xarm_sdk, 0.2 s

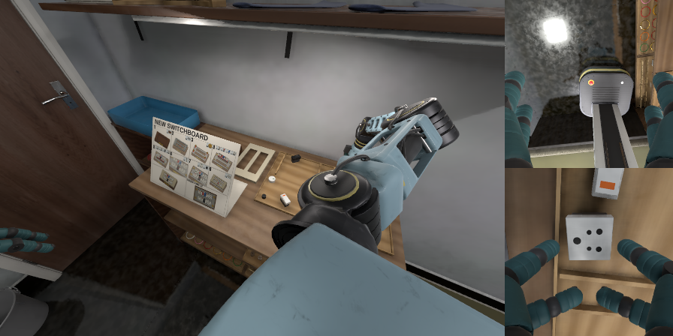R 54 -762 62, 0 0 -100, -33 95 0, 52, tips 19 -34 131, 19 34 131, -19 14 109, -19 -13 109. L 522 142 271, 0 0 -100, 0 -100 0, 112, tips 19 66 131, 19 -66 131, -19 -66 131, -19 66 131. Base. Head -54 46. Camera 99 -68 622, 41 -57 -72, -81 -58 0
right.set_servo_cartesian([53.7, -762.3, 62.0, 179.8, 0.0, -161.0])
right.set_gripper_position(392)
right.move_thumb(18.5, -34.1, 131.4)
right.move_index(18.6, 33.7, 131.1)
right.move_middle(-18.6, 13.9, 108.7)
right.move_ring(-18.6, -13.3, 109.0)
left.set_servo_cartesian([522.3, 141.7, 271.0, -179.9, 0.1, 0.0])
left.set_gripper_position(850)
left.move_thumb(18.6, 66.1, 131.0)
left.move_index(18.6, -66.1, 131.0)
left.move_middle(-18.6, -66.1, 131.0)
left.move_ring(-18.6, 66.1, 131.0)
base.move(0.0, 0.0, 0.0)
head.move(-54.4, 45.8)

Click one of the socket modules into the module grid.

right.set_servo_cartesian([53.4, -761.9, 45.9, 179.8, -0.1, -161.0])
right.set_gripper_position(396)
right.move_thumb(18.5, -34.3, 131.4)
right.move_index(18.6, 33.8, 131.1)
right.move_middle(-18.6, 14.0, 108.6)
left.set_servo_cartesian([522.3, 141.5, 271.1, -179.9, 0.2, 0.0])
head.move(-54.2, 45.8)
